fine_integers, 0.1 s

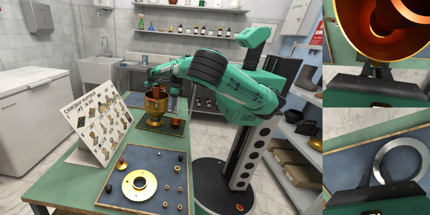R 619 -414 28, 0 0 -100, -98 21 0, 34. L 453 26 156, -1 -3 -100, -23 -97 3, 30. Base. Camera 557 852 541, -3 -90 -44, -100 0 8
61876,-41401,2819,-19762,24386,34,3446,45260,2622,15615,30904,-3553,-24,2980,0,0,0

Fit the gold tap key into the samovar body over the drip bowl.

61845,-41413,2835,-19763,24386,37,3446,45305,2608,15238,30919,-3545,-17,2002,0,0,-1
